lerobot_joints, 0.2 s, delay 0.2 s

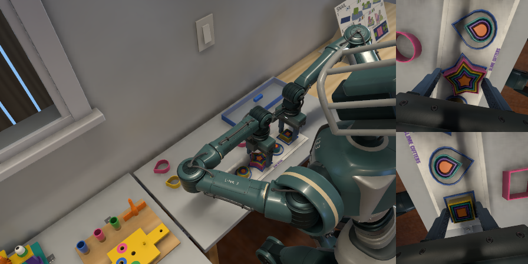R joints 115 36 -115 127 -79 71 -5, 332 -116 34, -1 0 -100, 100 -1 -1, 53. L joints 86 28 -84 121 89 -95 3, 335 54 35, -1 -1 -100, -100 1 1, 83. Torso joints 260. Base. Camera -140 649 963, 57 -40 -71, -66 -75 -10
{"right_j1.pos": 114.9, "right_j2.pos": 36.2, "right_j3.pos": -114.8, "right_j4.pos": 127.5, "right_j5.pos": -78.7, "right_j6.pos": 71.0, "right_j7.pos": -4.7, "right_grip.pos": 49, "left_j1.pos": 85.8, "left_j2.pos": 27.6, "left_j3.pos": -84.2, "left_j4.pos": 121.1, "left_j5.pos": 89.2, "left_j6.pos": -94.8, "left_j7.pos": 2.7, "left_grip.pos": 75, "t1.pos": 260.3, "forward.pos": 0.0, "left.pos": 0.0, "turn_left.pos": 0.0}

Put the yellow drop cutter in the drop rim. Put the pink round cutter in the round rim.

{"right_j1.pos": 116.7, "right_j2.pos": 36.2, "right_j3.pos": -114.2, "right_j4.pos": 127.3, "right_j5.pos": -76.3, "right_j6.pos": 71.7, "right_j7.pos": -5.4, "right_grip.pos": 49, "left_j1.pos": 86.9, "left_j2.pos": 27.5, "left_j3.pos": -83.0, "left_j4.pos": 121.0, "left_j5.pos": 90.9, "left_j6.pos": -95.8, "left_j7.pos": 2.8, "left_grip.pos": 75, "t1.pos": 262.4, "forward.pos": -0.1, "left.pos": 0.0, "turn_left.pos": 0.0}
